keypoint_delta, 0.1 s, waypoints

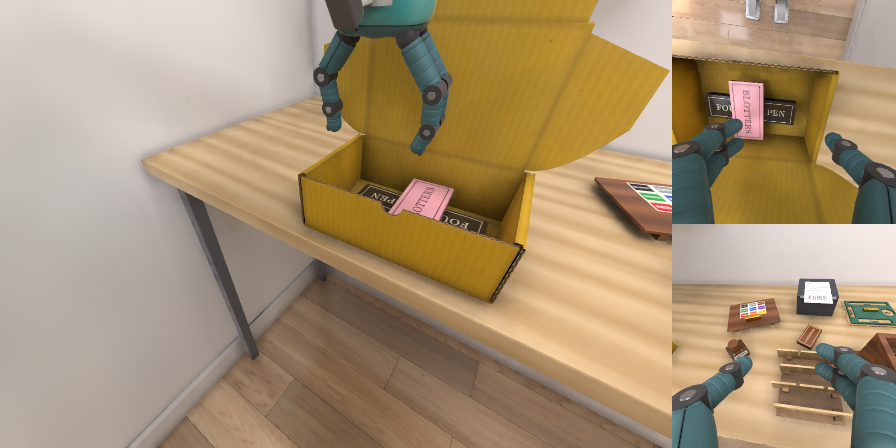R 453 78 19, 34 58 74, 91 1 -42, 69, tips 0 -44 145, 12 43 147, -12 42 146. L 45 109 308, 6 99 9, -87 1 50, 90, tips 0 54 146, 12 -53 147, -12 -53 147. Base. Head 34 39. Camera 1029, 0 63 78, 100 0 0

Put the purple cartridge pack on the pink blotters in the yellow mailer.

R500499501496503501504503497t500500500i500500500m500500500 L433503531495501502501501489t500503500i500497500m500497500 B500500500 E500499
